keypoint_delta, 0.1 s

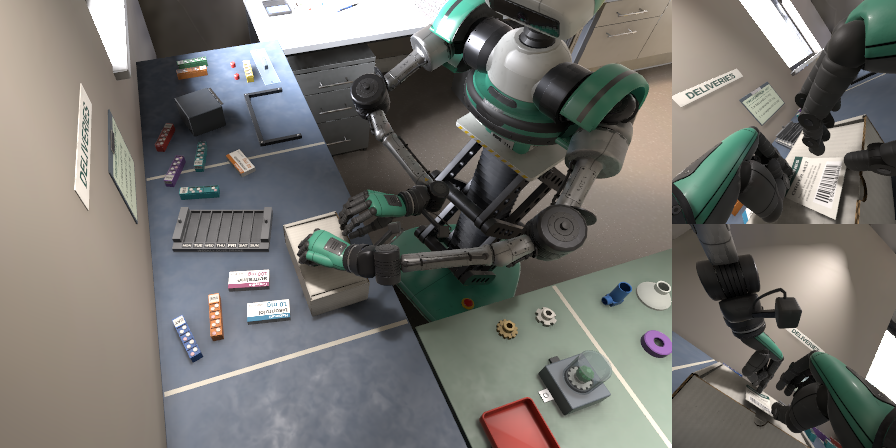R 39 810 632, -77 57 -26, -54 -82 -20, 17, tips 15 31 124, 21 62 126, 4 62 125, -13 63 122, -27 64 109. L -49 839 588, -42 87 25, 76 49 -43, 0, tips 21 -44 80, 17 -49 125, 6 -43 75, -10 -40 67, -23 -39 59. Base. Camera 922, 1 78 63, 100 -1 0

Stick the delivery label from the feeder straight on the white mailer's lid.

R478501526498497499502505501t500501500i500500500m500500500r500500500l500500500 L498512500504501500504501500t500500500i499496500m500500500r500500500l500500500 B500500500
